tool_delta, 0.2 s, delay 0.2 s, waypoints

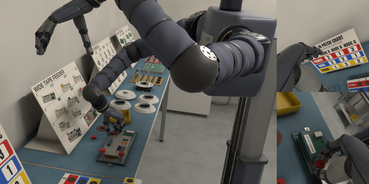R -64 648 1238, 0 100 0, 88 0 47, 18, tips 15 31 125, 24 65 126, 6 63 126, -9 40 66, -22 39 59. L -168 197 800, 0 100 0, 99 0 10, 96, tips 15 12 123, 21 -106 124, 4 -106 125, -13 -107 122, -28 -104 102. Base. Camera 699, 3 35 94, 100 -7 0

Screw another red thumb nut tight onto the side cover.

R500501501500500542482t502514495i499493498m500494497r500500497l501500497 L500501500 B500500500
